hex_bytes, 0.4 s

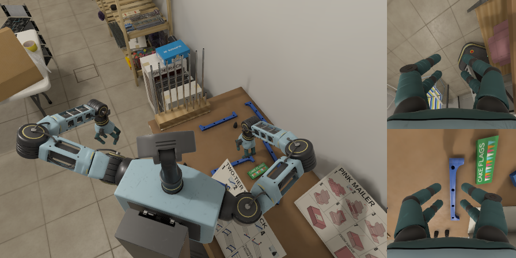R 250 1175 721, 0 100 0, 39 -1 -92, 35, tips 19 -26 131, 19 25 131, -19 25 131, -19 -25 131. L -416 1087 739, 0 100 -4, 100 0 -6, 37, tips 19 27 131, 19 -27 131, -19 -27 131, -19 27 131. Base. Camera 1273, -1 81 59, 100 1 0

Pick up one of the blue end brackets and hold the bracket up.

80782BA4981E7EA800AEE800800800800800800800800800800800800800800800800800800AA6800800800800800800800800800800800800800800800
